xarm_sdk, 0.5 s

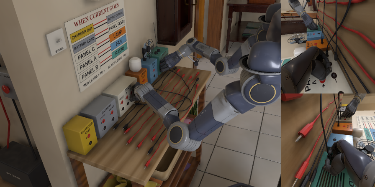R 661 -406 27, 76 -8 -65, 11 99 0, 8, tips 17 31 106, 18 64 108, 6 44 74, -10 41 65, -22 39 60. L 669 -33 38, 79 -4 -62, 5 100 0, 0, tips 18 -42 105, 19 -51 108, 7 -45 63, -10 -43 55, -22 -42 51. Base. Camera 61 919 757, 43 -74 -52, -88 -46 -7
right.set_servo_cartesian([661.2, -405.6, 27.0, 179.9, 49.8, 173.7])
right.set_gripper_position(68)
right.move_thumb(17.1, 31.0, 105.9)
right.move_index(17.6, 63.6, 108.3)
right.move_middle(6.4, 43.7, 73.7)
right.move_ring(-10.0, 41.3, 65.0)
right.move_little(-21.6, 38.8, 59.5)
left.set_servo_cartesian([669.1, -33.2, 37.9, 179.9, 51.8, 177.2])
left.set_gripper_position(0)
left.move_thumb(18.4, -42.0, 105.2)
left.move_index(19.4, -50.9, 107.5)
left.move_middle(6.6, -45.1, 62.8)
left.move_ring(-10.1, -43.5, 55.4)
left.move_little(-22.3, -42.3, 50.8)
base.move(0.0, 0.0, 0.0)

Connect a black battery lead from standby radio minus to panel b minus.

right.set_servo_cartesian([653.7, -404.7, 31.0, 180.0, 47.8, 176.1])
right.set_gripper_position(76)
right.move_thumb(17.1, 30.0, 106.9)
right.move_index(17.4, 63.3, 108.2)
right.move_middle(6.3, 44.0, 73.7)
right.move_ring(-10.1, 40.4, 65.5)
right.move_little(-21.5, 39.2, 59.3)
left.set_servo_cartesian([669.6, -33.3, 37.6, 179.9, 51.7, 177.3])
left.move_thumb(20.7, -59.8, 93.3)
left.move_index(23.3, -33.1, 94.0)
left.move_middle(6.6, -45.1, 62.9)
left.move_ring(-10.2, -43.6, 55.2)
left.move_little(-22.0, -42.3, 51.1)
base.move(0.1, 0.0, 0.0)
